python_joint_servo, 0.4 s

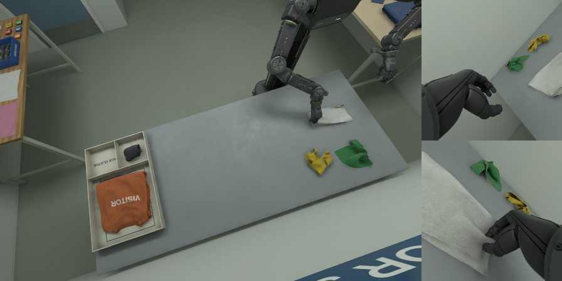R joints 47 36 -79 88 18 -57 72, 554 -153 14, 2 0 -100, 100 -4 2, 11, tips 12 24 105, 18 46 106, 3 50 105, -11 46 103, -24 50 92. L joints 83 68 -107 129 14 -48 82, 497 202 203, 30 -8 -95, -93 22 -31, 26, tips 13 -20 104, 18 -59 105, 3 -59 105, -10 -59 102, -23 -61 92. Torso joints 801. Base. Camera 945 -894 1187, -35 3 -93, 28 96 -7
right.servo_j([0.823, 0.634, -1.379, 1.539, 0.319, -0.988, 1.256])
right.gripper.move(0.011)
right.move_thumb(0.012, 0.024, 0.105)
right.move_index(0.018, 0.046, 0.106)
right.move_middle(0.003, 0.050, 0.105)
right.move_ring(-0.011, 0.046, 0.103)
right.move_little(-0.024, 0.050, 0.092)
left.servo_j([1.441, 1.186, -1.871, 2.246, 0.250, -0.841, 1.426])
left.gripper.move(0.026)
left.move_thumb(0.013, -0.020, 0.104)
left.move_index(0.018, -0.059, 0.105)
left.move_middle(0.003, -0.059, 0.105)
left.move_ring(-0.010, -0.059, 0.102)
left.move_little(-0.023, -0.061, 0.092)
torso.move(0.801)
base.move(0.000, 0.000, 0.000)

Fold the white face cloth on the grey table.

right.servo_j([0.822, 0.632, -1.380, 1.535, 0.317, -0.985, 1.257])
right.gripper.move(0.000)
right.move_thumb(0.013, 0.034, 0.105)
right.move_index(0.018, 0.038, 0.104)
right.move_middle(0.003, 0.041, 0.105)
right.move_ring(-0.011, 0.039, 0.102)
right.move_little(-0.023, 0.040, 0.092)
left.servo_j([1.442, 1.185, -1.871, 2.245, 0.252, -0.841, 1.425])
left.gripper.move(0.027)
